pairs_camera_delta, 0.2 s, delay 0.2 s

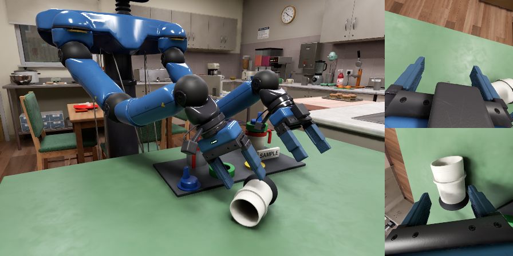R 115 111 520, 53 85 8, -70 38 61, 75. L 295 56 570, 40 83 -40, -83 14 -54, 94. Camera 326, 1 -97 -25

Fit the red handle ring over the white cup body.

R: position x=+0 y=+8 z=+2 | L: position x=+0 y=+7 z=+2
